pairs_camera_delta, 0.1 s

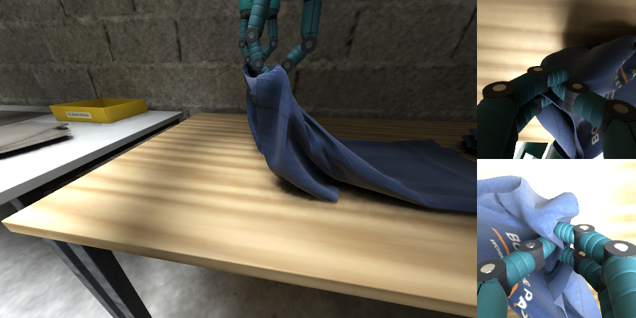R 51 -131 241, -14 86 48, -98 -20 8, 0, tips 0 -9 146, 12 5 146, -12 5 147. L 45 -241 400, 0 89 46, 99 8 -15, 0, tips 0 4 144, 12 4 143, -12 -4 148. Base. Head 45 28. Camera 199, 0 -88 -47

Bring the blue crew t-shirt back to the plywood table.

R: position x=+1 y=+0 z=+0 rotation rx=+0.0 ry=+0.0 rz=+0.1 thumb thumb_x=+0 thumb_y=+26 thumb_z=-16 index index_x=+0 index_y=-19 index_z=-10 middle middle_x=+0 middle_y=-21 middle_z=-11 | L: position x=+2 y=+0 z=-1 rotation rx=+0.0 ry=+0.0 rz=+0.1 thumb thumb_x=+0 thumb_y=-21 thumb_z=-13 index index_x=+0 index_y=+11 index_z=-6 middle middle_x=+0 middle_y=+23 middle_z=-13 | base forward=-18 left=+22 turn_left=+0.0 | head pan=-0.1 tilt=+0.0
